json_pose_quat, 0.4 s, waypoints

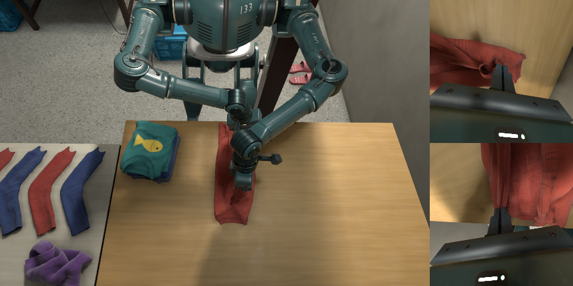R 381 105 46, -1 36 -93, -4 -93 -36, 3. L 598 66 92, 25 10 -96, 96 -18 22, 2. Base. Camera 817 -41 859, -43 2 -90, 0 100 2
{"right": {"position": [0.381, 0.105, 0.046], "rotation": [0.185, -0.983, 0.018, 0.009], "gripper": 0.003}, "left": {"position": [0.598, 0.066, 0.092], "rotation": [0.041, 0.759, 0.638, 0.127], "gripper": 0.002}, "base": [0.000, 0.000, 0.000]}

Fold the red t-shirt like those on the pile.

{"right": {"position": [0.381, 0.118, 0.050], "rotation": [0.152, -0.988, 0.017, 0.006]}, "left": {"position": [0.602, 0.101, 0.098], "rotation": [0.027, 0.841, 0.527, 0.120], "gripper": 0.003}}
